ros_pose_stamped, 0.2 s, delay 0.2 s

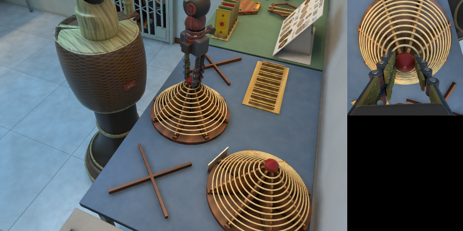R 457 122 198, 0 0 -100, -100 -2 0, 36. Base. Camera 987 -455 825, -50 46 -73, 67 74 0
pose: {position: {x: 0.4573, y: 0.1216, z: 0.1975}, orientation: {x: 0.716, y: -0.699, z: 0.002, w: 0.001}}
gripper: {position: 0.0357}
base: {forward: 0.0000, left: 0.0000, turn_left: 0.000}

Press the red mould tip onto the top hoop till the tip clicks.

pose: {position: {x: 0.4578, y: 0.1219, z: 0.1979}, orientation: {x: 0.716, y: -0.699, z: 0.002, w: -0.001}}
gripper: {position: 0.0498}
base: {forward: -0.0001, left: 0.0000, turn_left: 0.000}
